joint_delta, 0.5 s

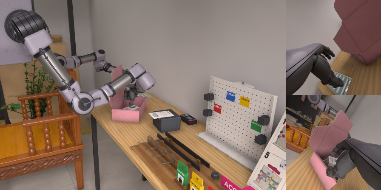R joints 21 11 92 67 -94 -57, 516 -163 126, -2 35 -94, 28 90 33, 45, tips 15 16 124, 23 76 125, 5 77 125, -13 77 122, -34 77 109. L joints 43 7 53 62 -67 -70, 697 171 123, 25 -36 -90, -50 75 -43, 80, tips 15 1 125, 25 -94 125, 5 -94 125, -15 -95 122, -38 -93 108. Torso joints 457. Base. Camera -215 -1241 588, 58 75 -31, 79 -61 0

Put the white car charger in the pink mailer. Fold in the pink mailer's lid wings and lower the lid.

R318657632738746607486t499506500i500491500m500492500r500490500l502492500 L513497470507506485499t500501500i500500500m500500500r500500500l500500500 B500500500
